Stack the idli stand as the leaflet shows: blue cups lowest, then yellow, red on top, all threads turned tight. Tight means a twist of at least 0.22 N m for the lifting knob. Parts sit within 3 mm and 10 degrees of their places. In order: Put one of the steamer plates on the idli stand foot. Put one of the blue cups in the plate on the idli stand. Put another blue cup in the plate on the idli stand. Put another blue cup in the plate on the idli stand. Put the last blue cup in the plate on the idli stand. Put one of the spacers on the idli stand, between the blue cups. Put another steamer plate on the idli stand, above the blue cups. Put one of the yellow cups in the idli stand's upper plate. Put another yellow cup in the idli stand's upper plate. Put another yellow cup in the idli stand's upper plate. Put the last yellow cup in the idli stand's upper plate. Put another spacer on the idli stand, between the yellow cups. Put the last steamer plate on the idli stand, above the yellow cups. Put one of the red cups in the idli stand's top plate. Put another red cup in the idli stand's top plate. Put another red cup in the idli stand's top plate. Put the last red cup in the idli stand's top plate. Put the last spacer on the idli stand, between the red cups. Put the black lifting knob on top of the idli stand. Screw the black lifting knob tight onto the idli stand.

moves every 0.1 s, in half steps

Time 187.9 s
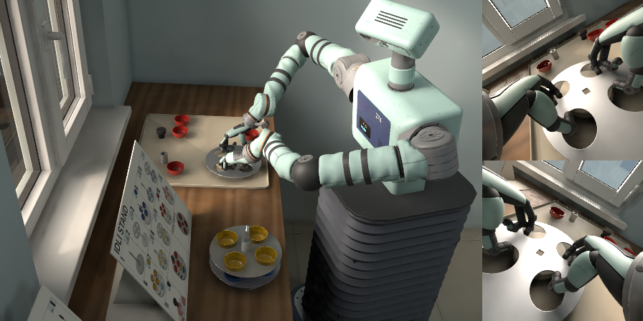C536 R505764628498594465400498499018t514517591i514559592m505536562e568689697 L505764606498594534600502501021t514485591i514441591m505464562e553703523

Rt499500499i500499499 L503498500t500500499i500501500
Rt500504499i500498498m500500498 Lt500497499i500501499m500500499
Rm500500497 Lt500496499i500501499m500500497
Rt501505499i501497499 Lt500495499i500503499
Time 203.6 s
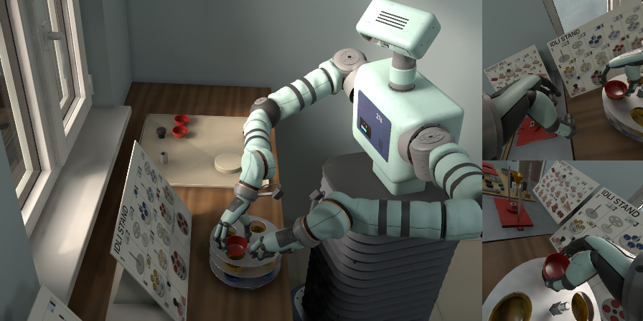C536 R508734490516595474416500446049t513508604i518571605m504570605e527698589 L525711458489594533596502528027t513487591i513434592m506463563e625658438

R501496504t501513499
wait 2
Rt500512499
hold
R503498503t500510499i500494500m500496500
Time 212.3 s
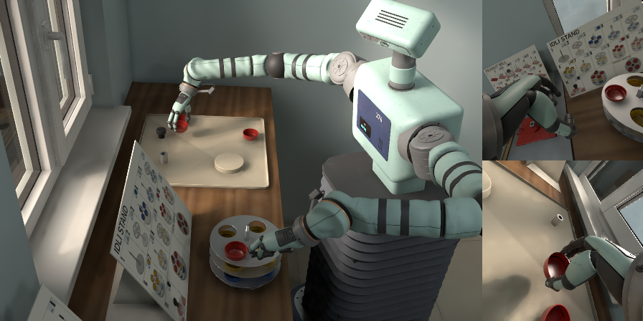C536 R458753657500600500439500421048t513509604i518570605m503571605e542700678 L525710458489594533596502528027t513487591i513434592m506463563e625658438

R532442430499476499500t500513499i500491499m500496499e507472515
R539460415499472499500t500511499i500493499
R543476405499468499500t500509500m501497500
R544482401499466499500t500508500i499495500
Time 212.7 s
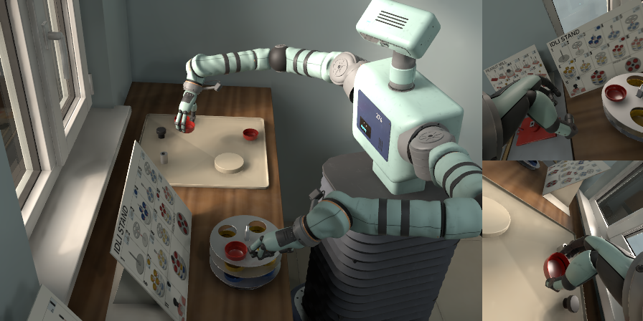C536 R466744639500600500456500410049t513508604i518570605m503570605e544696681 L525710458489594533596502528027t513487591i513434592m506463563e625658438

R546484399499468499500m500498500
R546486399499468501500
R546486399499466501500t501512499i500492499m500497499
R543486399499466499500t501514499i500491499m500496499
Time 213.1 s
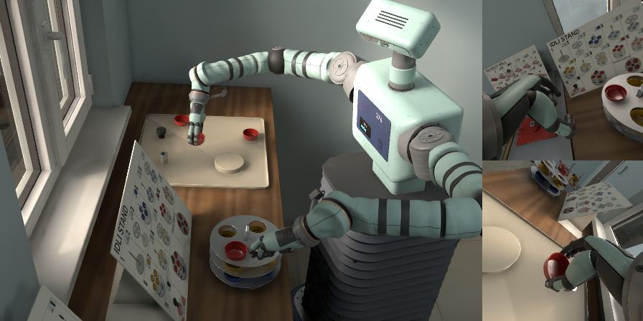C536 R476742618499600500480500402049t513508605i518570605m503571605e541698678 L525710458489594533596502528027t513487591i513434592m506463563e625658438

R543486399499468499500m501495499
R544486401499468499500
R546486402499468499500t501513499m500496500
R544486401499468499500
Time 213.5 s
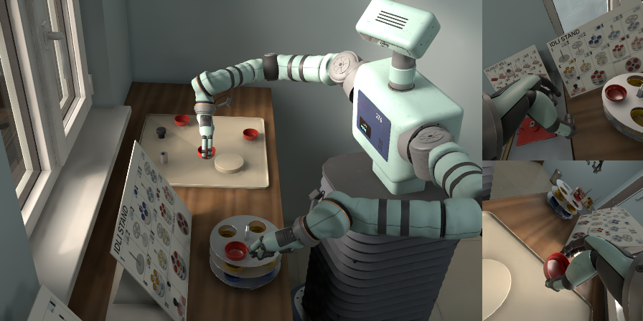C536 R486740596500600500504500400049t513508605i518569605m504570605e534700669 L525711458489594533596502528027t513487591i513434592m506463563e625658438

R544486401499468501500t501511499i499493500m500497500
R546486402499468501500
R544486403499468499500
R544486403499468499500t501510499
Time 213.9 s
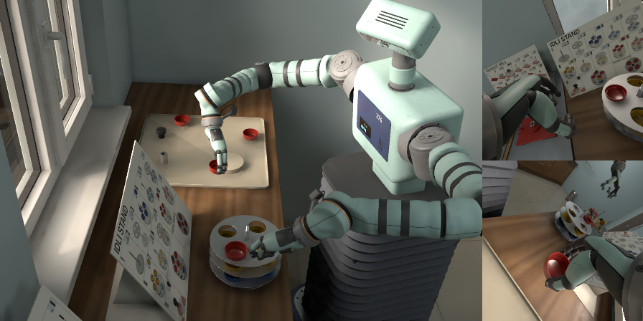C536 R494737577500600500525500403049t513508605i518570605m503571605e526702655 L525711458489594533596502528027t513487591i513434592m506463563e625658438

R543486402500470500500
R543486402499470501500t500511499
R544484403499468501500
R544484403500468500500
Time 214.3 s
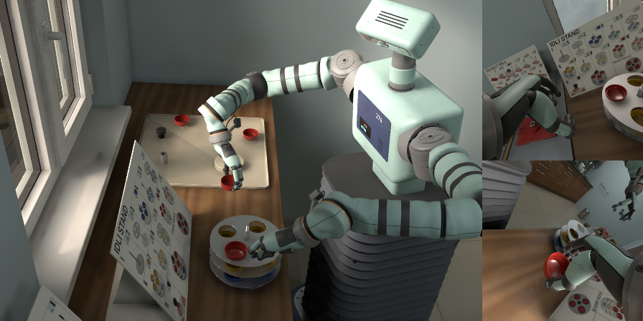C536 R505735552500600500551500414049t513508604i518570606m503571605e520702636 L525711458489594533596502528027t513487591i513434592m506463563e625658438

R544486403499470499500
R546486405497468500500t500510499i500493499
R546486405499470501500
R543488405499474501500
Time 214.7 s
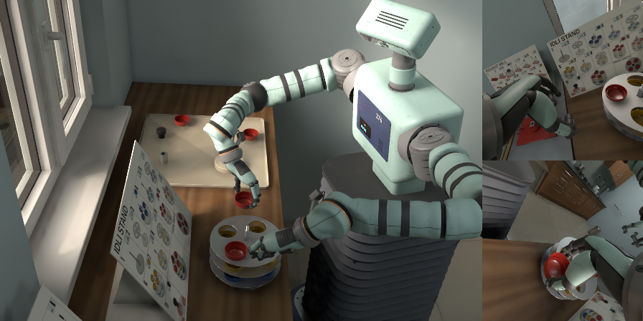C536 R515732530500600501570500428049t513508604i518569605m503571605e519699613 L525711458489594533596502528027t513487591i513434592m506463563e625658438

R539496418499478501500t501509500i499494500
R531506438499478501500
R518508462497482500500t501508500i499495500m500498500
Rt501509500i500494500m500497500
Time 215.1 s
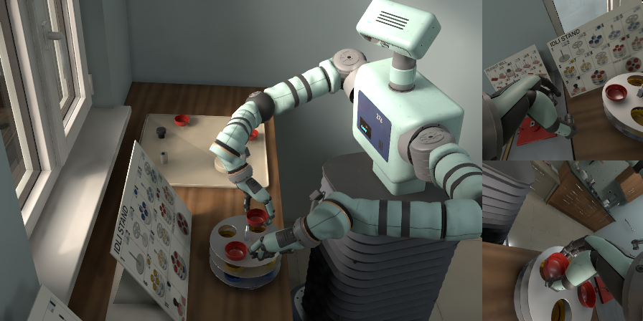C536 R522734515501600500581500441049t513508605i518570605m503571605e524697596 L525711458489594533596502528027t513487591i513434592m506463563e625658438

R501498501499500501500t501513499i500492499m500496499
Rt501514498i500491499
Rt500514498i499490499
Ri499491499
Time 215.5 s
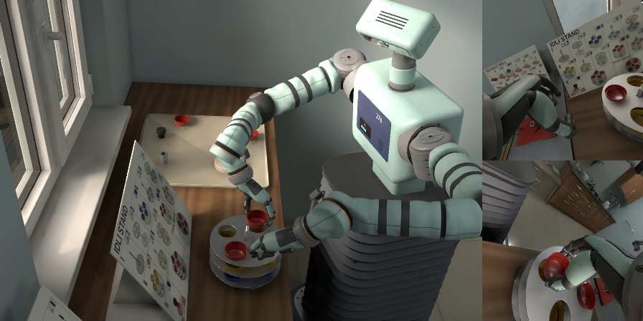C536 R522734515500600500581500441048t513509604i518569605m503570605e524697595 L525710458489594533596502528027t513487591i513434592m506463563e625658438

Rt500512499i499492499
Rt500510500i500494500m501497500
Rt500508500
Rt500507500i500495500m501498500
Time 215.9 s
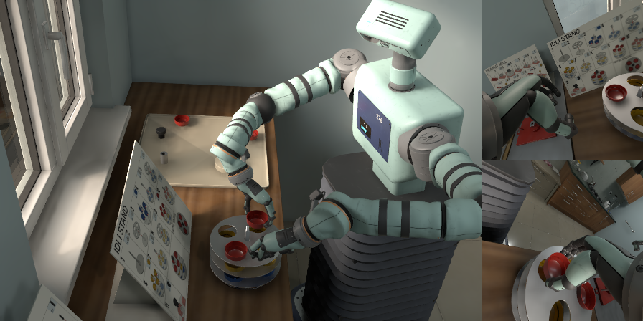C536 R522734515500600500581500441049t513508604i518570605m503571605e524697595 L525711458489594533596502528027t513487591i513434592m506463563e625658438

Rt500509500i499494500m500497500
R503496506t501513498i499491499m500496499
R501496507t501515498m500495499
Ri499490499
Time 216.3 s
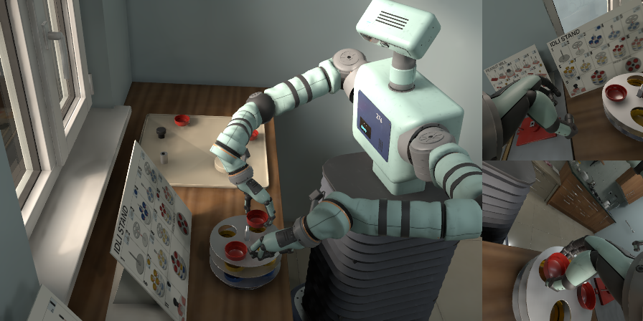C536 R522734516500600500581500441049t513509604i518569605m503570605e523697596 L525711458489594533596502528027t513487591i513434592m506463563e625658438

Rt501513499i500492499m500496500
R503498503t501511500i500493500m500497500
Rt500508500i500494500
R504506504t500507500i499495500m500497500
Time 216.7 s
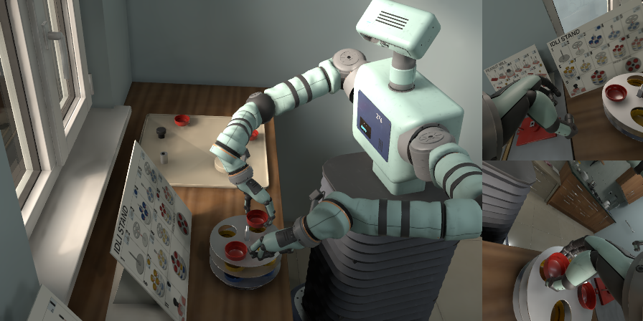C536 R522734516500600500581500441049t513508605i518570605m503571605e523698596 L525711458489594533596502528027t513487591i513434592m506463563e625658438

R506516503t500509499i499494499
R506518503t501513498i499491499m500496499
R503516503t501512499i500493499
R501510501t500504500i500497500m500499500
